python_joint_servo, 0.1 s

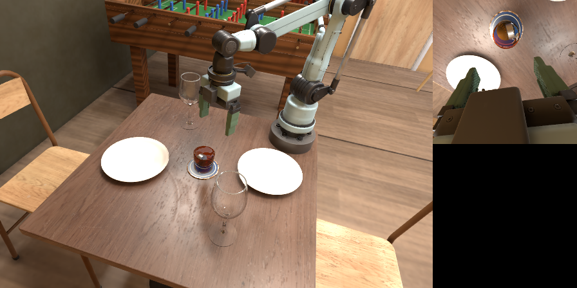R joints -46 -4 107 0 90 -14, 226 230 174, 1 0 -100, 87 -50 0, 94. Camera 84 835 614, 17 -75 -64, -96 -28 8
arm.servo_j([-0.797, -0.075, 1.861, -0.003, 1.564, -0.251])
arm.gripper.move(0.094)

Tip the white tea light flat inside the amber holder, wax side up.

arm.servo_j([-0.788, -0.043, 1.897, 0.002, 1.571, -0.268])
arm.gripper.move(0.054)
